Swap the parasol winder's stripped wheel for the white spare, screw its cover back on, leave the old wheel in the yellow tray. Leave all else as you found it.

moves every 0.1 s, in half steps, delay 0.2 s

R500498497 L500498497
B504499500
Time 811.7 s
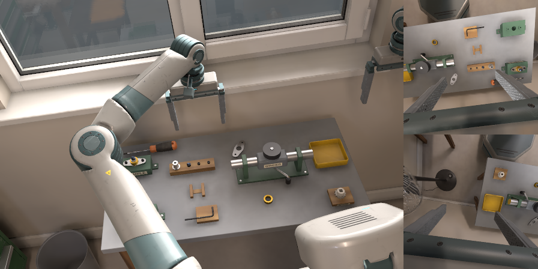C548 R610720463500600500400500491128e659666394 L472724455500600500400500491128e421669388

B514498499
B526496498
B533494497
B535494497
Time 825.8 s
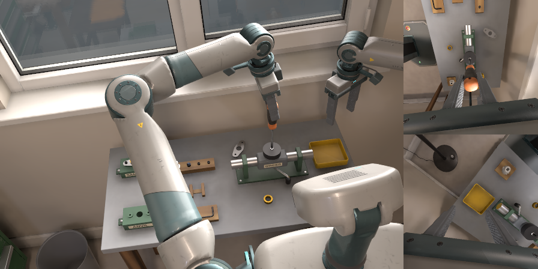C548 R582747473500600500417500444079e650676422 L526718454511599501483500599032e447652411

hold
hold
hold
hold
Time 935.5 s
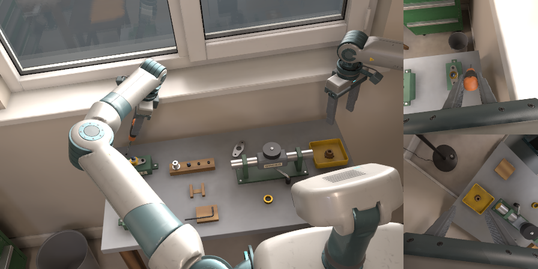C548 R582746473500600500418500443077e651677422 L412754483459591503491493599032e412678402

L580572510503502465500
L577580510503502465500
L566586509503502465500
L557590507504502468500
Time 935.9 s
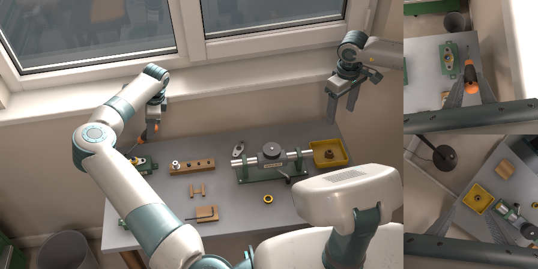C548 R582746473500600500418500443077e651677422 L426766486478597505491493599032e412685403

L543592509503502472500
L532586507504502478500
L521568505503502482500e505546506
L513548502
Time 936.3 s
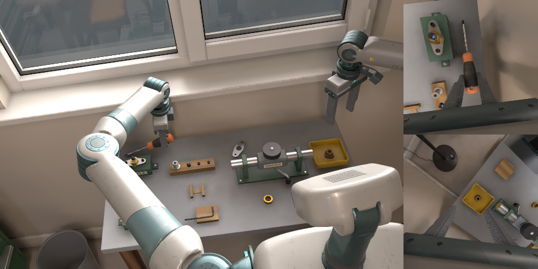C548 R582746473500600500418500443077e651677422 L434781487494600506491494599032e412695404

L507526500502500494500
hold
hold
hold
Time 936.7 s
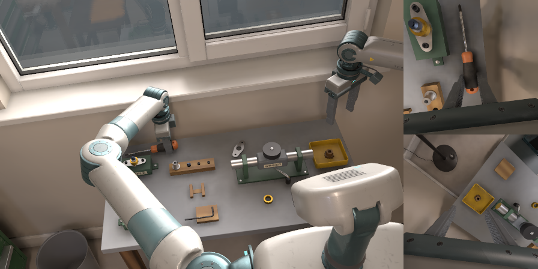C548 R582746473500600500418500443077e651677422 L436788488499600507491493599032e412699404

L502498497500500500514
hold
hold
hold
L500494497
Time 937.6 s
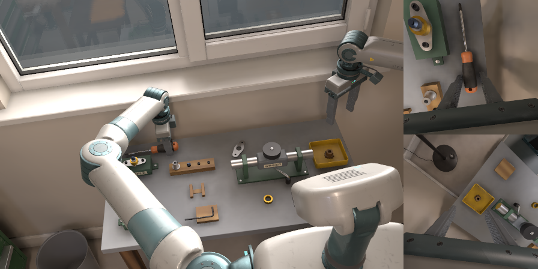C548 R582746473500600500418500443077e651677422 L436787488499600507491493599045e411698404

L503386475e486442482
L502382467e484438478
L503382460498500499500
L505386456
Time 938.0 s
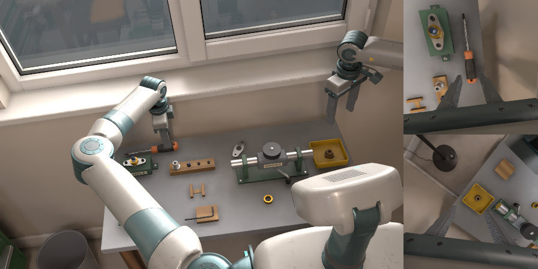C548 R582746473500600500418500443077e651677422 L436772486499600508491492599045e408691401

L504396458
L505410464
L502440474
L502468487
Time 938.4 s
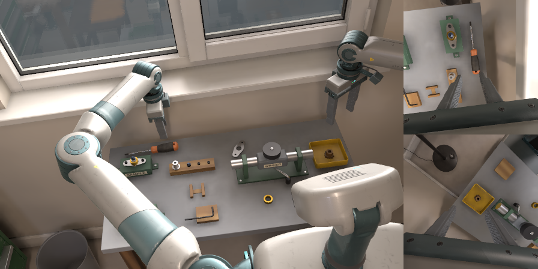C548 R582746473500600500418500443077e651677422 L437751478499600507491493599045e403680394

hold
hold
hold
hold
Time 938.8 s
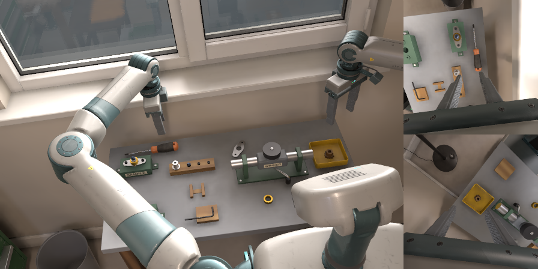C548 R582746473500600500418500443077e651677422 L437746476499600507491493599045e403678393

hold
hold
hold
hold
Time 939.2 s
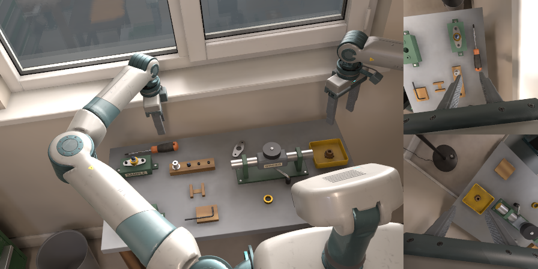C548 R582746473500600500418500443077e651677422 L437746476499600507491493599045e403678393

hold
hold
hold
hold
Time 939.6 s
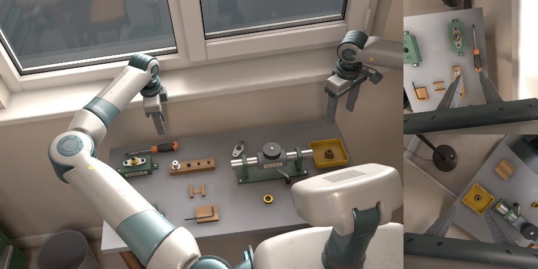C548 R582746473500600500418500443077e651677422 L437746476499600507491493599045e403678393

done
